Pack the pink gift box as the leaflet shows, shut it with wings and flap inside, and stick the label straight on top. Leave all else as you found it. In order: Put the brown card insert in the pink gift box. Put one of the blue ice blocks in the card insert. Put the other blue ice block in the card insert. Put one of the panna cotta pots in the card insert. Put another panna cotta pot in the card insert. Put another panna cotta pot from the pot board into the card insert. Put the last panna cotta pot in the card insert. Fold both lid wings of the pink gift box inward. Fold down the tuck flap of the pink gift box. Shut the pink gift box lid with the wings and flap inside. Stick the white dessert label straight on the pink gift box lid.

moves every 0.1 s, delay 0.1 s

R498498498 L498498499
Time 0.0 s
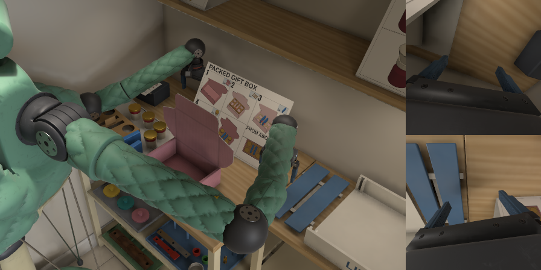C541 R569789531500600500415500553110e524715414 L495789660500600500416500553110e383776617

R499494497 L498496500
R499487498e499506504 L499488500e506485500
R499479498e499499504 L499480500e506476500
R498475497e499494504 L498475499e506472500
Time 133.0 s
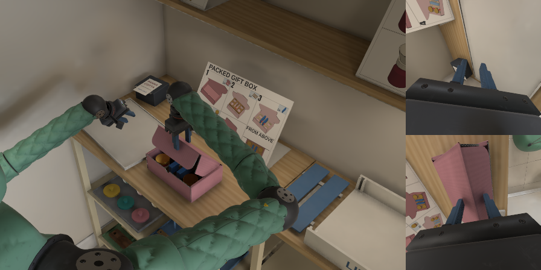C541 R485765545501600501429501430045e549726436 L431779599545568557423562487030e308771492

L508499451501516512504
L509499453501516511500
L510499454501516511504
L512499454502516511500e499491507
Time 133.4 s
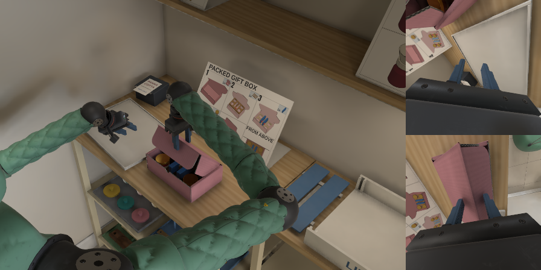C541 R485765545501600501429501430045e549726436 L434779579545575548413548507038e302768492

L514499455503517511503
L516499458503516511500
L519500459503516511503
L524500461504516511500
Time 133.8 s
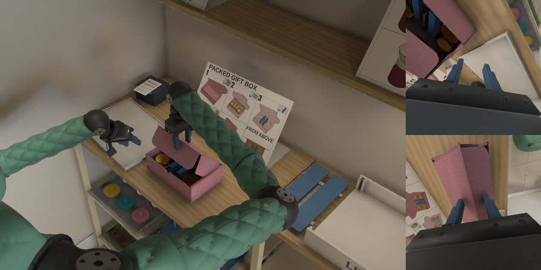C541 R485765545501600501429501430045e549726436 L439779560543581541410533530045e301765494

L526501466504515510500
L529501468504516510500
L532501470505516510500
L533502474505515509500e534494514
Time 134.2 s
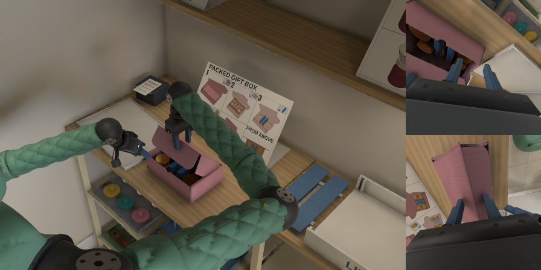C541 R485765545501600501429501430045e549726437 L450780545539585536417516553048e309763498

L532504477505514508503e533494512
L527506482504511506500
L518508488503507504500
L510505493501504502500
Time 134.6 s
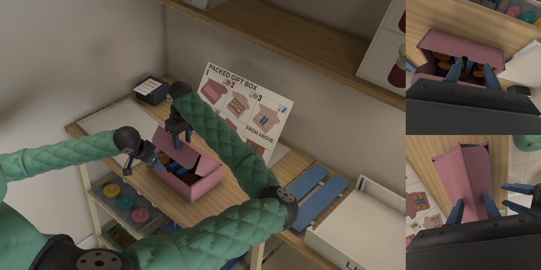C541 R485766545501600501429501430045e549726437 L463782535536586535428502569051e321762503

hold
hold
hold
hold
hold
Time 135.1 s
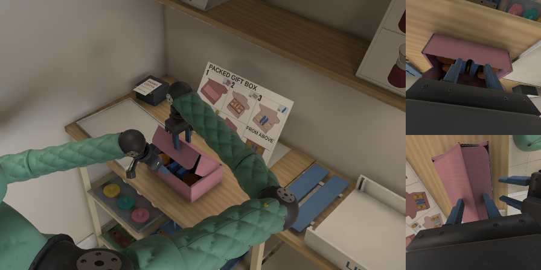C541 R485765545501600501429501430045e549726436 L466784534536587535430500571051e324762503

L499499499
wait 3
L501493505503500497494
L502488510507500494481
L502487511508500493500
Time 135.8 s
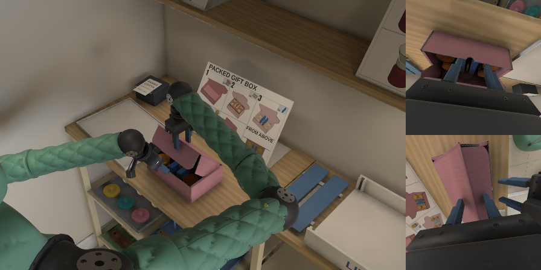C541 R485765545501600501429501430045e549726436 L466782536538585537430500571041e323762503

L502491510507500493496
L501500509507500493500
L500510507506500494500
L502514505
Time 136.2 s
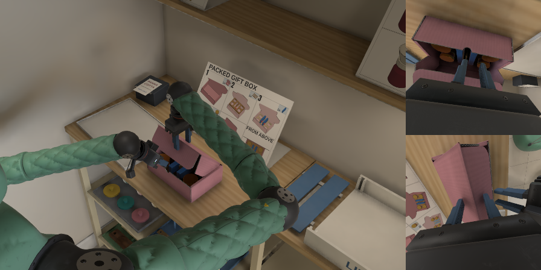C541 R485765545501600501429501430045e549726436 L467781540546576546430500571028e319763501

L505514505
L506512505
L506511505e508502501
L507509506e509501501
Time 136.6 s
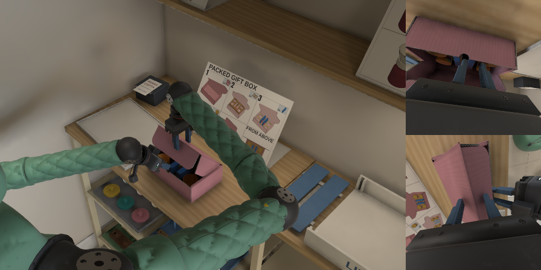C541 R485765545501600501429501430045e549726436 L469788543547575547430500571028e319766499

L507509506e510502500
L507510505e510502500
L506510506
L506508506
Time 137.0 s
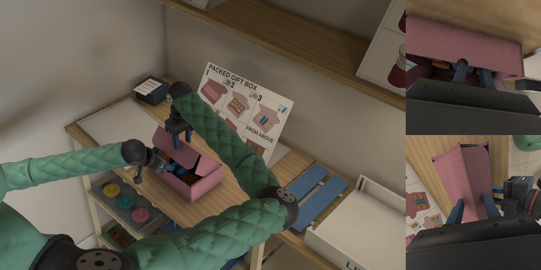C541 R485765545501600501429501430045e549726437 L472792545547575547430500571028e322767499

L506508505
L504505502
hold
hold
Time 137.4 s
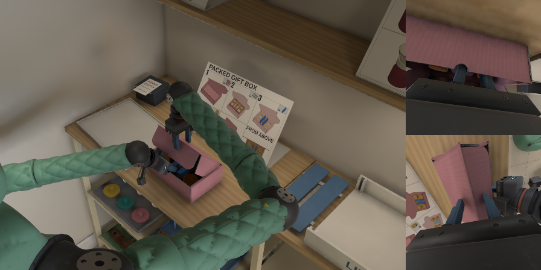C541 R485765545501600501429501430045e549726437 L474796548547575547430500571028e325768499

L499498499501500499472
hold
L499499499500500500500
hold
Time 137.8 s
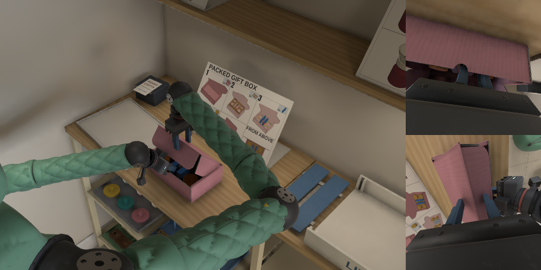C541 R485765545501600501429501430045e549726436 L474795548548574547430500571019e324768498

hold
hold
hold
L499499500
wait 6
L499499500
hold
hold
hold
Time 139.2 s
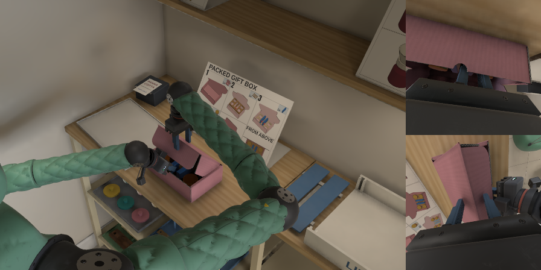C541 R485765545501600501429501430045e549726436 L474795548548574547430500572019e324768499

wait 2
L499499500500500501510
L499499500500500501506
L499499500500499500500
hold
L498495496
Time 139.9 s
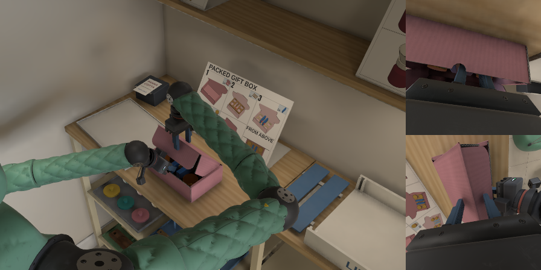C541 R485765545501600501429501430045e549726437 L474796548548574547430500571025e324768499

L494489492
L491485490
L490483489
L490484490
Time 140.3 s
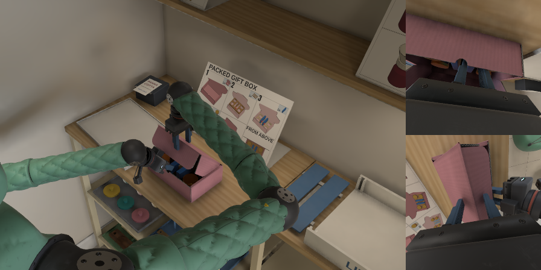C541 R485766545501600501429501430045e549726437 L472792546548574547430500571025e322767499

L490484490
L490485490
L491484490
L493485491e496494504
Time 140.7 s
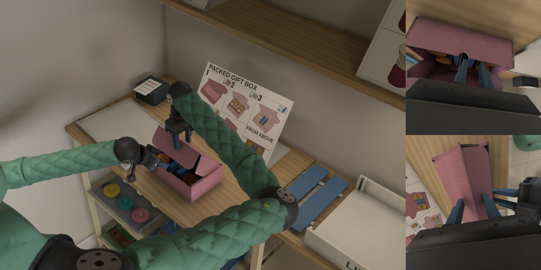C541 R485765545501600501429501430045e549726436 L467786542548574547430500571025e318766499

L494488494
L496490496
L497491496
L498493497
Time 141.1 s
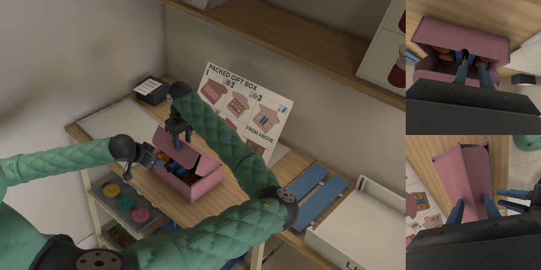C541 R485765545501600501429501430045e549726436 L465781539548574547430500571025e315764500

L499496498
hold
hold
L506509503500500500503
L512518508
